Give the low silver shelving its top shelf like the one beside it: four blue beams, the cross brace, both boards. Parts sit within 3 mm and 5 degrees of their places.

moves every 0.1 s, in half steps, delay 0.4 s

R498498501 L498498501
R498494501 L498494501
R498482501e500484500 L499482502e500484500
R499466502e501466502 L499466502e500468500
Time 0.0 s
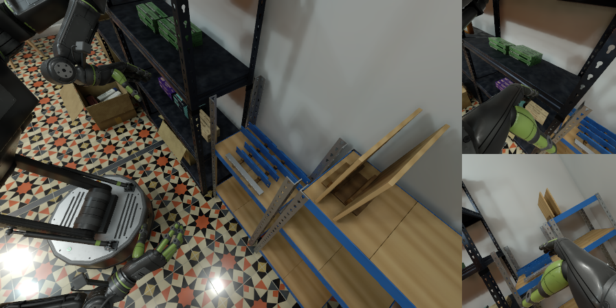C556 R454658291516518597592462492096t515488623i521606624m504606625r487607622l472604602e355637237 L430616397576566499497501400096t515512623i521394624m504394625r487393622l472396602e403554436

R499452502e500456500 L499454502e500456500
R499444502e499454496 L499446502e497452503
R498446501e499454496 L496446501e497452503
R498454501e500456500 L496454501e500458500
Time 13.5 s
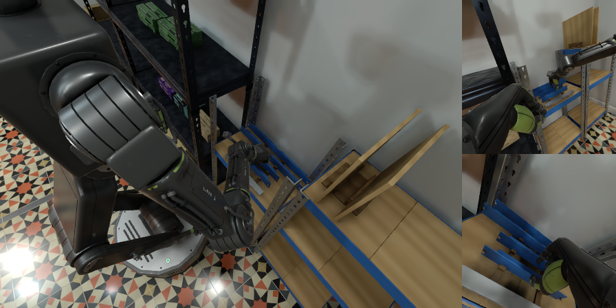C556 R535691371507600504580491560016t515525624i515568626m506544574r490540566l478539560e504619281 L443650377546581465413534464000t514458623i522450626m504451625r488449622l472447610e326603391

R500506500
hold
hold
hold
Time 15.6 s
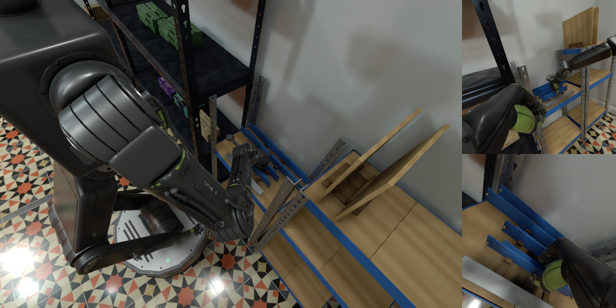C556 R535699370497600496580505560004t515531624i516558626m506544574r490540566l478539560e505619287 L443650377546581465413534464000t514458623i522449625m504451625r488449622l472447610e326603391

R500500500490500515500t501510498i502491496m500500497r500500497
R498500501491500513500i502492496m500500497r500500497l501500497
R498498499492500509500m500500497r500500497
R500498500495500505500t501510497i501493497m500500497r500500497l500500498
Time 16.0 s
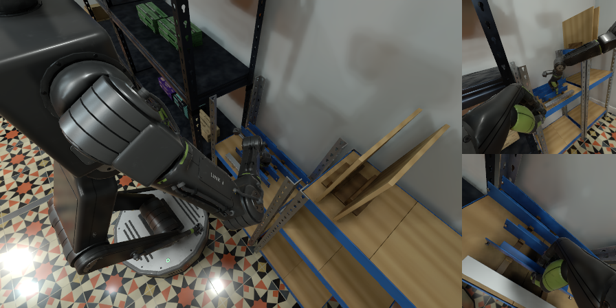C556 R534698370481597484578525558002t515531624i516554626m507543573r490540566l479539560e510616293 L443650377546581465413534464000t514458623i522449625m504451625r488449622l472447610e326603391

R502494499497500505500i500495498m500500497r500500497l500500498
R502490501
R502484501499500502500t500507498m500501498r500501497l500501498
R500474500497500503500
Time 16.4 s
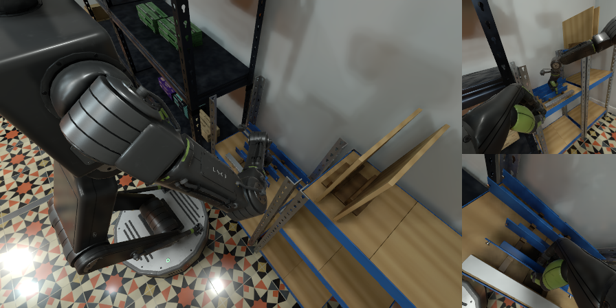C556 R534698370472593478575536556000t515533624i518551625m507543568r490540562l479539556e512615297 L443650377546581465413534464000t514458623i522449625m504451625r488449622l472447610e326603391

R501466502499502502500
R500458508499510502500m500501498r500501499l500501498
R501452516499520502500
R499444525499530502500
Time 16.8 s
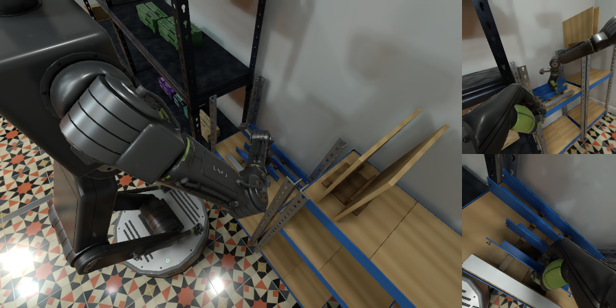C556 R534697370469592476574539555000t515534624i517551625m507543565r490540559l479540553e513615298 L443650377546581465413534464000t514458623i522449625m504451625r488449622l472447610e326603391

R498440530500538500500t502507498m500501499r499501499l500501500
R499438534500540500500e507492525
R499438532499540502500e508492529
R497436532499542502500e503494532
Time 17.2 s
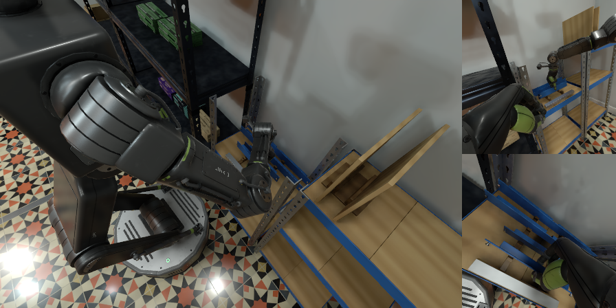C556 R534688372466591478577541549000t515534624i517551625m507544563r490541557l478541551e514613298 L443650377546581465413534464000t514458623i522449625m504451625r488449622l472447610e326603391

R495438533501542502500e500496535
R493436535500540500500e500494537
R490436532499540502500
R487432533501540502500
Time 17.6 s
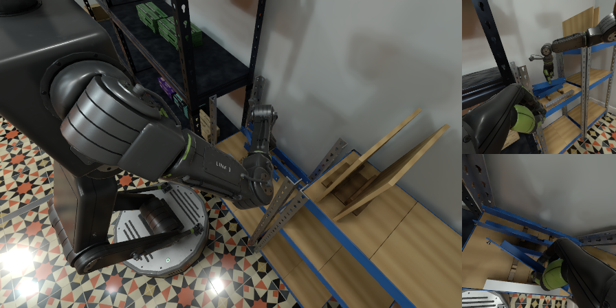C556 R534675379460591489588541524000t515534624i517551625m507545562r490542556l478542551e516612303 L443650377546581465413534464000t514458623i522449625m504451625r488449622l472447610e326603391

R483432534501540502500
R483432534501540504500
R481432535501542504500
R479430535501542504500
